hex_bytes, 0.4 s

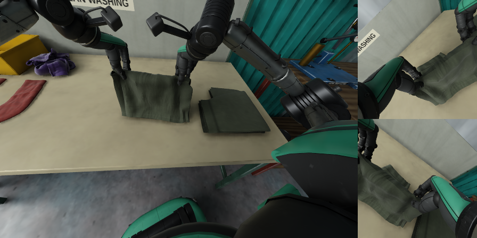R 24 233 376, -9 99 5, -9 -6 99, 4, tips 16 31 125, 23 49 125, 4 50 125, -13 47 121, -28 88 110. L -163 231 386, 10 99 4, -22 6 -97, 4, tips 16 -30 125, 24 -49 125, 6 -50 126, -13 -48 122, -27 -49 109. Base. Head -26 40. Camera 1223, 7 77 63, 100 -9 0

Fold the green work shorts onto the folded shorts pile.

82B81D648800800800FFF8008008008008008008008008008008008008008008008277DF642800800800FFF800800800800800800800800800800800800800800800800800800800800
